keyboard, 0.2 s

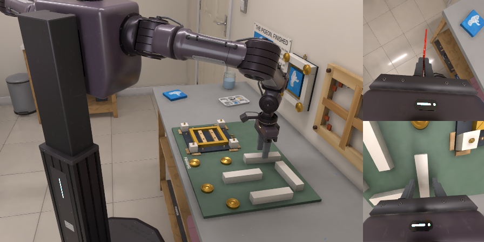R 313 669 1010, 0 100 0, -12 0 99, 46. L -366 527 1539, 16 91 39, 92 0 -39, 3. Base. Camera 725, 0 47 88, 100 -1 0

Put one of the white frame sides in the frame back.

R> f11 L> x3
